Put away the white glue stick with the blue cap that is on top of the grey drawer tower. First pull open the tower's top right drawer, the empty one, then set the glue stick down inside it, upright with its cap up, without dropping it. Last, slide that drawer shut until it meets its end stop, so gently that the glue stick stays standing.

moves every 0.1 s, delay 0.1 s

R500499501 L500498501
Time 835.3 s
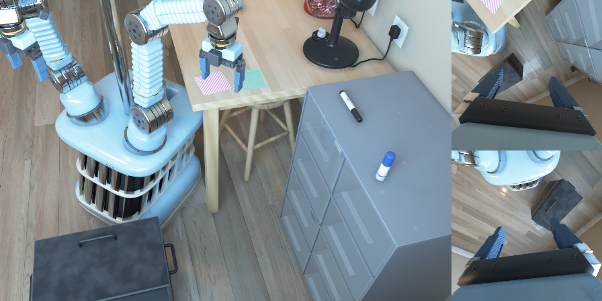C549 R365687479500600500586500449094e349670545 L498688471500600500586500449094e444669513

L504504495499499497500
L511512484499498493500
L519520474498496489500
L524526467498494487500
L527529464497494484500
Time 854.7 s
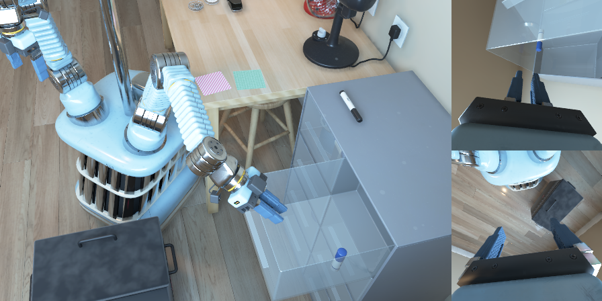C549 R365687479500600500586500449094e349670546 L530715382577556470536500593021e462679477

R500499501 L459519506501494501500
L473531506500495501496
L488538504
L500537504500499501495
L505529503
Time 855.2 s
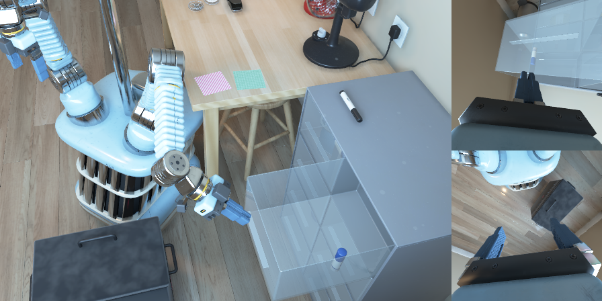C549 R365687479500600500586500449094e349670546 L515728384579557477528500596000e460679476

L504519503
L502509502
hold
hold
L499498501
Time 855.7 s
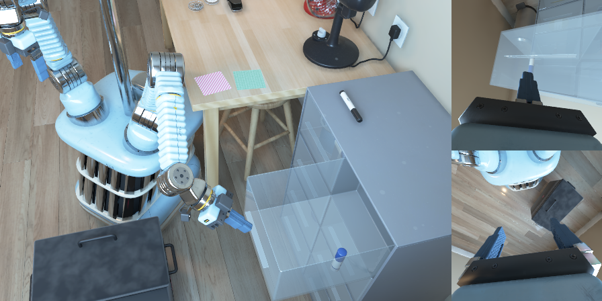C549 R365687479500600500586500449094e349670546 L517736385578558477528500596000e460679475

L500498501
L506498502
L513498504
L514498505
L512497505
L511497504
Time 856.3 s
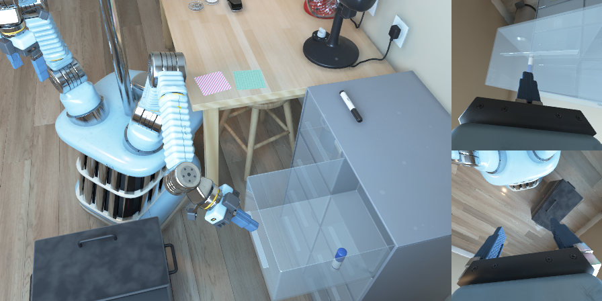C549 R365687479500600500586500449094e349670546 L522736386578558477528500596000e461679475

L513498504
L517498505
L520498506
L526498508
L530497509
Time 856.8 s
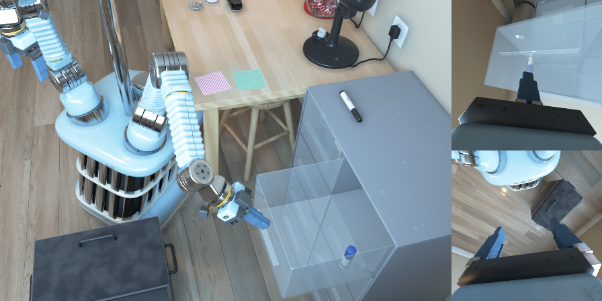C549 R365687479500600500586500449094e349670546 L531736388578558477528500596000e463679475

L532497510
L532497510
L533498510
L533498510
L533498510
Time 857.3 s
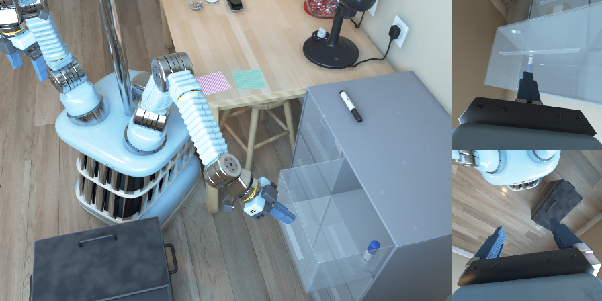C549 R365687479500600500586500449094e349670546 L548736392578558477528501596000e465681474

L533498510
L533497510
L532497510
L532497510
L533498510
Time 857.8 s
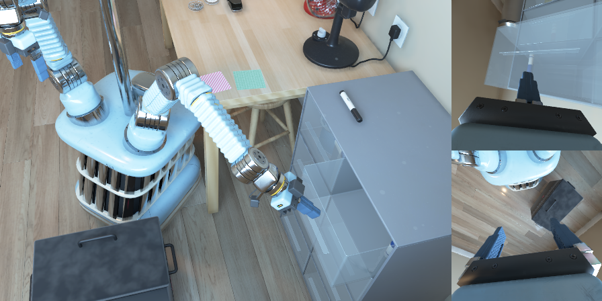C549 R365687479500600500586500449094e348670546 L566736397578558477528501596000e469685470

L533498509
L532498509
L530498509500500499500
L526498508
L523497507
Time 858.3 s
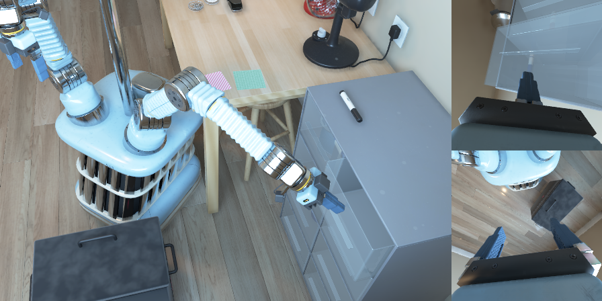C549 R365687479500600500586500449094e348670546 L582736401578558477528500596000e476690467

L520498506
L517497506
L514498505
L510498504
L508498503
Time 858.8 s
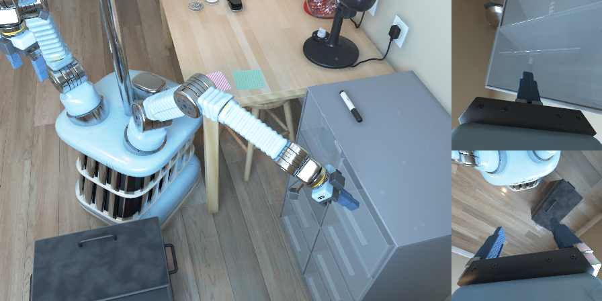C549 R365687479500600500586500449094e348670546 L590736403578558477528500596000e481694466

L507498503
L508498503
L507498503
L507498503
hold
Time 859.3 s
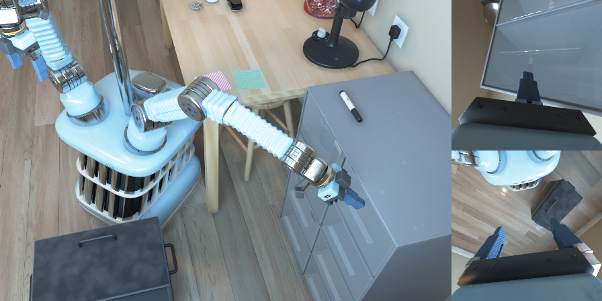C549 R365687479500600500586500449094e348670546 L593736404578558477528500596000e483696465

hold
L503498502
hold
L501497502500500499517
L491496499
L479494499501499500539
L466492496500499500500
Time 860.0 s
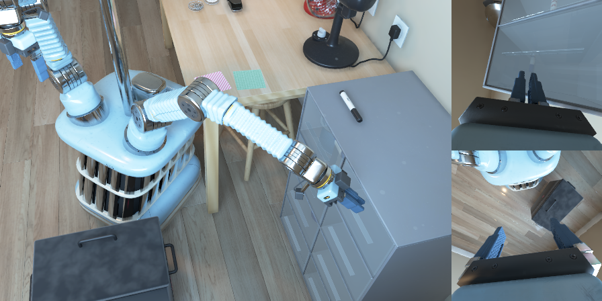C549 R365687479500600500586500449094e348670546 L591736403578558477528500596024e481694466

L456492490500499500539
L454492489
L454492489500500500530
L460492491
L466493493500500501509
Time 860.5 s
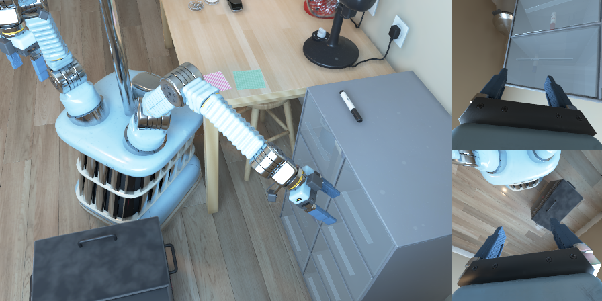C549 R365687479500600500586500449094e349670546 L569732398579557477528500596088e469684470

L477495495
L485497497500500500500
hold
hold
L499498501
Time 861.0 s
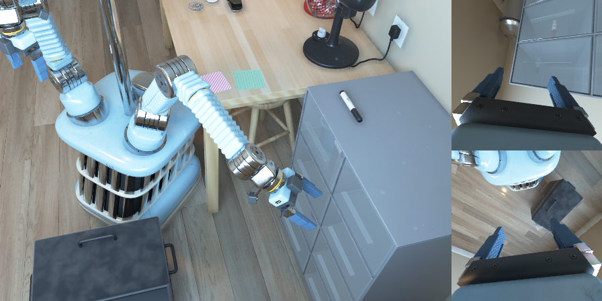C549 R365687479500600500586500449094e349670546 L561731396579557477528500596094e467683472

hold
hold
hold
hold
hold
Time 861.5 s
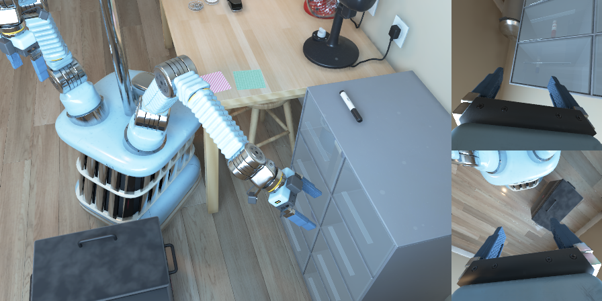C549 R365687479500600500586500449094e348670546 L560731396578558477528500596094e467683472

hold
hold
hold
hold
hold
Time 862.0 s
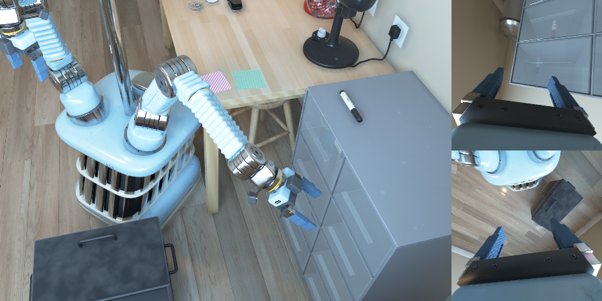C549 R365687479500600500586500449094e348670546 L560731396578558477528500596094e467683472

done
